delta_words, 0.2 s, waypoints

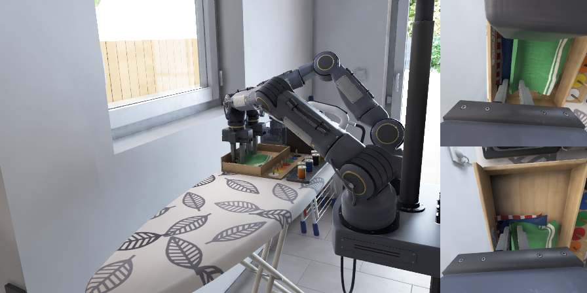R 112 440 1523, 0 100 0, 87 0 -49, 15. L 48 439 1414, 0 100 0, 87 0 -50, 22. Base. Camera 1399, -1 26 96, 100 5 0

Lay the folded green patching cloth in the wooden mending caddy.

R left 1 tipaway 0 open 13 L left 1 tipaway 0 open 6
